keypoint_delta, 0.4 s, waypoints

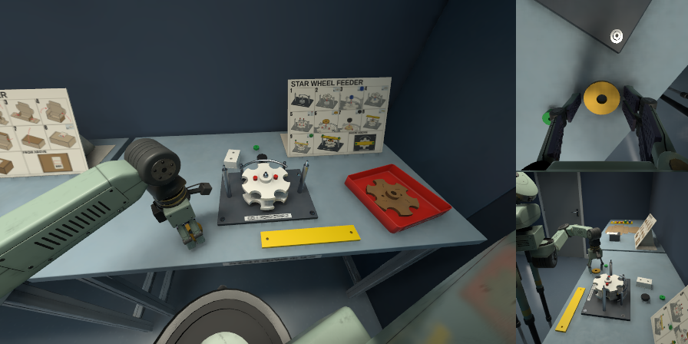R -187 444 237, 0 100 0, 57 0 -82, 69. Base. Head -25 43. Camera 462, 0 69 73, 100 0 0

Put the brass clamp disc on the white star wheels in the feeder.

R499500500528500462476499538 B500500500
